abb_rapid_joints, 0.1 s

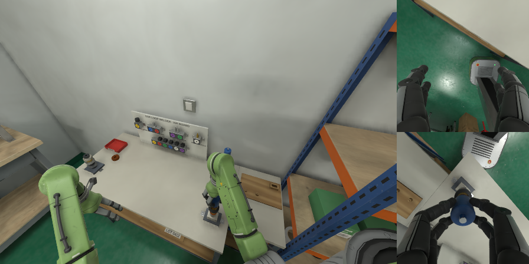R joints -12 -33 82 67 113 156 18, 423 -125 213, 0 0 -100, -29 96 0, 23, tips 19 -19 146, 18 20 146, -18 20 147, -18 -20 146. L joints 27 -36 94 60 72 -162 135, 394 354 251, 0 0 -100, 0 -100 0, 126, tips 18 74 147, 18 -74 147, -18 -74 147, -18 74 147. Torso joints 823. Base. Camera 118 -10 862, 78 -9 -62, -12 -99 0
T_ROB_R: MoveAbsJ [-11.8,-33.2,81.9,67.1,113.2,155.8,18.0], vmax, fine, tool0;
T_ROB_R: g_MoveTo 22.7;
T_ROB_R: Set_thumb [19.2,-19.0,146.4];
T_ROB_R: Set_index [18.4,19.7,146.0];
T_ROB_R: Set_middle [-18.4,20.0,146.5];
T_ROB_R: Set_ring [-18.4,-19.7,145.9];
T_ROB_L: MoveAbsJ [26.6,-36.2,94.1,59.5,72.0,-161.6,135.5], vmax, fine, tool0;
T_ROB_L: g_MoveTo 126.1;
T_ROB_L: Set_thumb [18.4,74.0,146.6];
T_ROB_L: Set_index [18.4,-74.1,146.5];
T_ROB_L: Set_middle [-18.4,-74.1,146.5];
T_ROB_L: Set_ring [-18.4,74.1,146.5];
Set_torso [823.2];
Set_base [0.0,0.0,0.0];

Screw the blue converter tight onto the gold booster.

T_ROB_R: MoveAbsJ [-11.8,-33.0,81.8,67.3,112.5,156.6,44.2], vmax, fine, tool0;
T_ROB_R: g_MoveTo 7.9;
T_ROB_R: Set_thumb [18.4,-4.8,141.0];
T_ROB_R: Set_index [18.4,1.4,138.6];
T_ROB_R: Set_middle [-18.4,-1.4,138.2];
T_ROB_R: Set_ring [-18.4,-1.1,138.7];
T_ROB_L: MoveAbsJ [26.6,-36.3,94.2,59.5,72.1,-161.6,135.5], vmax, fine, tool0;
Set_base [0.2,0.0,0.0];
